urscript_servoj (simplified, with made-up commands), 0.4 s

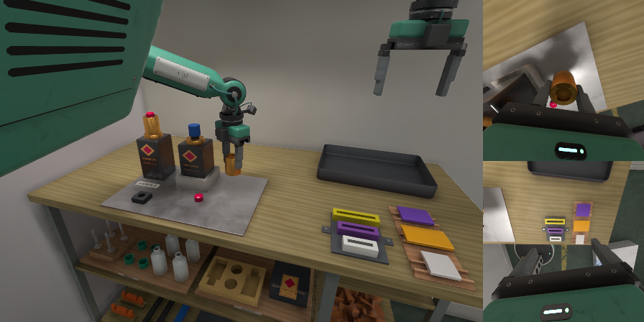R joints -20 104 8 111 98 -73 23, 462 -518 1141, 0 0 -100, 0 -100 0, 110. L joints 74 -7 -108 60 -96 68 -154, 587 -132 903, 0 0 -100, -70 -71 0, 48. Torso joints 807. Base. Camera -83 -240 1223, 90 11 -42, 12 -99 -1
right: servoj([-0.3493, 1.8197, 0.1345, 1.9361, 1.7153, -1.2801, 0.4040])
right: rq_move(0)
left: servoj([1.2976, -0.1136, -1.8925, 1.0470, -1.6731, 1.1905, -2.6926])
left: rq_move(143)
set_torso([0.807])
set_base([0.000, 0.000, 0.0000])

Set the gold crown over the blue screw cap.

right: servoj([-0.3538, 1.8195, 0.1346, 1.9361, 1.7130, -1.2760, 0.4046])
left: servoj([1.4568, -0.0077, -1.8338, 1.2412, -1.5935, 1.2901, -2.6511])
left: rq_move(166)
set_torso([0.809])
